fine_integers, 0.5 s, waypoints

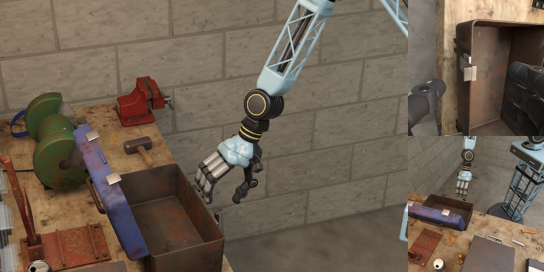R 678 32 202, 28 32 -91, 61 67 42, 80, tips 0 -53 176, 30 50 178, 0 50 178, -30 50 178. Camera 25 1393 1286, 40 -76 -51, -89 -46 -1
67822,3158,20161,10468,27372,6099,7962,0,-5276,17596,3034,5016,17801,0,5017,17801,-3034,5019,17801

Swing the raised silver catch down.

67661,3218,17381,10430,27381,6085,7999,0,-5269,17593,3034,5128,17802,0,5129,17802,-3034,5129,17801
